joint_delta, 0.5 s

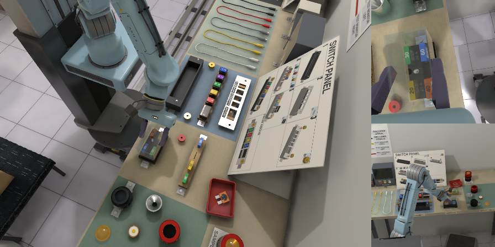R joints 37 26 10 124 -100 50 -56, 414 -335 72, 0 -71 -70, -100 1 -1, 55. Torso joints 470. Camera 619 -590 715, -14 46 -88, 93 37 4

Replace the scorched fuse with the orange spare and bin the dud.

R497513497505480499527494
